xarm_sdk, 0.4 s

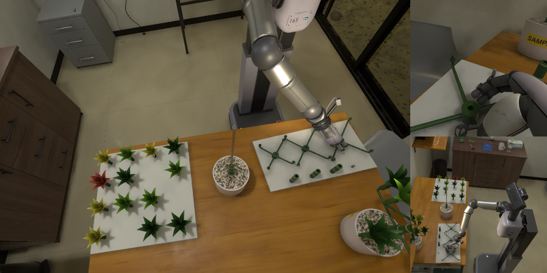R 518 112 29, -5 64 -76, 100 7 0, 41, tips 12 12 104, 19 66 105, 5 66 105, -9 34 55. Base. Camera 827 -409 807, -48 -1 -88, 13 99 -9
arm.set_servo_cartesian([518.1, 111.9, 28.6, -179.7, -40.1, 94.0])
arm.set_gripper_position(431)
arm.move_thumb(12.1, 12.5, 104.4)
arm.move_index(19.5, 66.0, 105.4)
arm.move_middle(4.9, 65.9, 105.5)
arm.move_ring(-8.6, 34.1, 55.0)
base.move(0.0, 0.0, 0.0)

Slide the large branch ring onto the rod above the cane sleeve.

arm.set_servo_cartesian([517.8, 113.3, 26.4, -179.7, -40.1, 94.0])
arm.set_gripper_position(327)
arm.move_thumb(12.1, 18.5, 104.5)
arm.move_index(19.5, 61.0, 105.4)
arm.move_middle(4.9, 60.9, 105.4)
arm.move_ring(-8.6, 34.1, 55.1)
base.move(0.0, -0.1, 0.0)
